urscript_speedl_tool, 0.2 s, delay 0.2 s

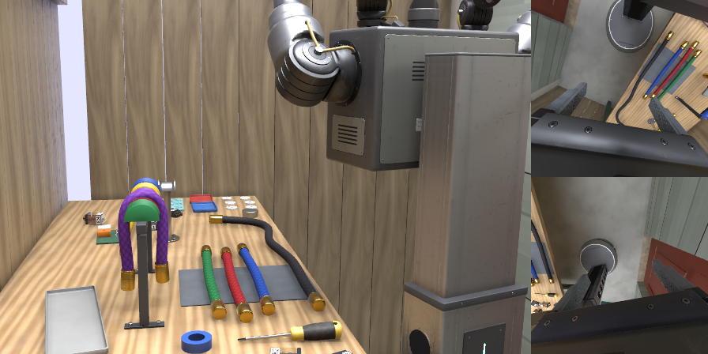R 566 54 1651, 0 100 0, 91 0 42, 110. L 262 31 1514, 0 100 0, -91 0 -42, 110. Base. Camera 1317, 0 18 98, 100 -1 0

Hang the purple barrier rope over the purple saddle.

speedl(in_tool([0.000, 0.000, 0.000, 0.00, 0.00, 0.00]), a=5) # right
rq_move(0) # right
speedl(in_tool([0.000, 0.000, 0.000, 0.00, 0.00, 0.00]), a=5) # left
rq_move(0) # left
set_base([0.259, 0.000, 0.02])
